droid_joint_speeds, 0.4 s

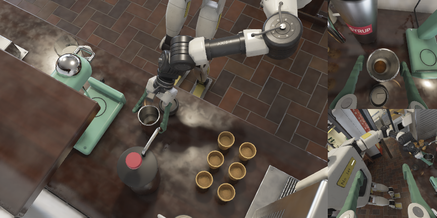R joints 98 51 -42 116 -64 48 -78, 388 -119 533, -24 87 -42, 94 10 -34, 124. L joints 97 34 -97 96 -54 -35 -46, 669 193 118, 57 -9 -81, -15 -99 0, 112. Torso joints 552. Camera 971 507 1189, -31 -25 -92, -51 86 -6

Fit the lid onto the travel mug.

[0.00, 0.00, 0.01, 0.01, 0.00, 0.00, 0.01, 0.00, 0.04, 0.12, -0.04, 0.36, -0.13, -0.12, 0.25, 0.10, -0.001]
